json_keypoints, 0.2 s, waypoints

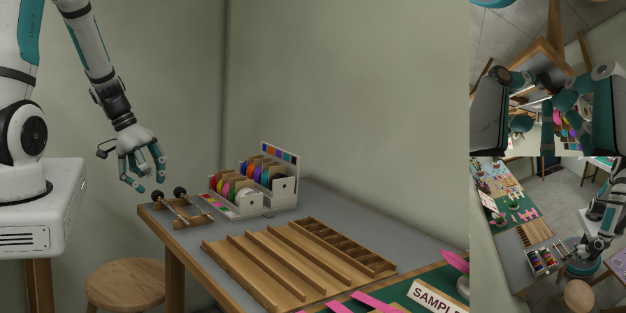R 318 297 60, 45 -20 -87, 87 32 38, 28, tips 0 -41 147, 26 -8 109, 8 10 147, -7 10 147, -26 -9 108. Base. Camera 300 -808 448, 19 94 -28, 98 -18 4
{"arm": {"points": [264.3, 321.1, 163.9, 297.6, 289.3, 50.5, 339.3, 304.6, 68.6], "thumb": [0.0, -40.8, 146.9], "index": [26.0, -8.3, 108.7], "middle": [7.9, 10.4, 146.9], "ring": [-7.3, 9.6, 146.8], "little": [-25.5, -8.7, 108.1]}, "base": [0.0, 0.0, 0.000]}

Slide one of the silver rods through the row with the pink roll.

{"arm": {"points": [268.1, 319.3, 157.8, 301.5, 287.6, 44.5, 342.7, 302.7, 62.3], "thumb": [0.0, -39.8, 146.2], "index": [26.1, -8.3, 108.6], "middle": [7.2, 9.8, 146.4], "ring": [-6.6, 9.6, 146.7], "little": [-25.6, -8.7, 108.1]}}
